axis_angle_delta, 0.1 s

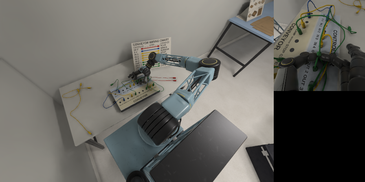R 532 -250 63, -6 73 -68, 100 8 0, 7, tips 0 -17 157, 30 95 176, 0 12 161, -30 95 176. Base. Head -37 58. Camera -5 161 976, 43 -32 -85, -60 -80 0

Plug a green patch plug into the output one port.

position: -0.1 0.0 -0.1; rotation: -0.17 0.98 -0.08 0.1; gripper: 0.0; thumb: 0.0 1.4 -0.8; index: 0.0 0.0 0.0; middle: 0.0 -2.4 -1.6; ring: 0.0 0.0 0.0
base: 0.0 0.0 0.0
